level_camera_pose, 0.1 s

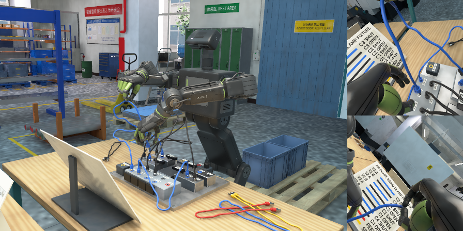R -192 244 1282, -33 85 -40, -30 -50 -81, 0, tips 17 34 107, 20 49 108, 7 45 63, -10 43 56, -22 42 51. L -92 403 1246, 4 97 25, 100 -6 7, 35, tips 15 -22 124, 24 -72 125, 7 -72 125, -10 -40 66, -21 -39 59. Base. Camera 612, 1 23 97, 100 -3 0
R452561570467585460470450419000t500500500i500500500m500500500r500500500l500500500 L477601562504597525600494507035t500500500i500500500m500500500r500500500l500500500 B500500500

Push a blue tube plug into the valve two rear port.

Rt501507496i501492495 L477604566506597525599492507035i500499500
